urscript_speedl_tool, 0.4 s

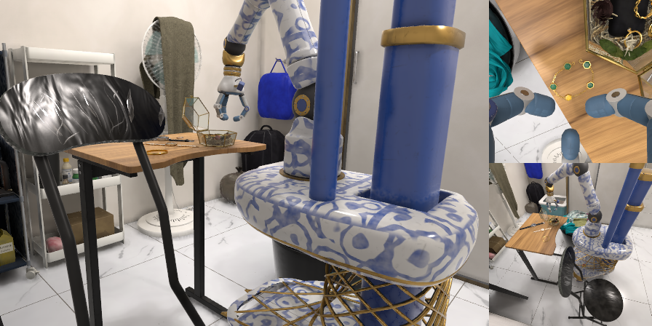R -54 118 1246, -7 100 -6, -99 -6 13, 32, tips 0 -25 133, 20 12 133, -21 12 133. Base. Camera 875, 0 21 98, 100 -2 0

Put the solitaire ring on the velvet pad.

speedl(in_tool([-0.137, 0.148, 0.016, 0.06, -0.06, 0.70]), a=5)
rq_move(197)
set_thumb([0.000, 0.000, 0.000])
set_index([0.000, 0.000, 0.000])
set_middle([0.000, 0.000, 0.000])
set_base([0.000, 0.000, 0.000])
